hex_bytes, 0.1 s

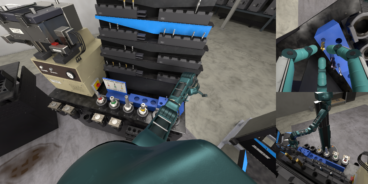R 362 618 427, 3 100 2, -97 3 -24, 25, tips 0 -21 153, 17 10 152, -18 11 152. Base. Head -35 52. Camera 835, 0 79 61, 100 0 0

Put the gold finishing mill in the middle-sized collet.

80480389B800800800D50800800800800800800800800800800800800800800
